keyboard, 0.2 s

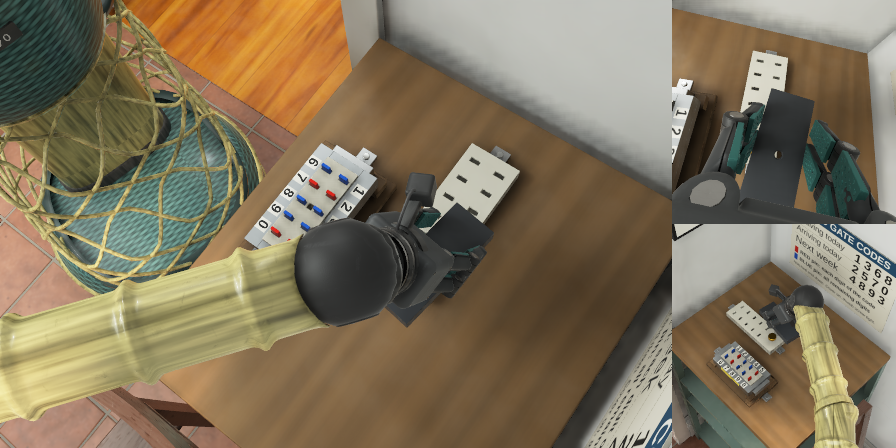R 33 741 252, 38 85 37, 71 -1 -71, 54. Camera 858, -11 93 36, 99 11 0

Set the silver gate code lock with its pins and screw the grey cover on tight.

> a41 f1 w26 q2 x12
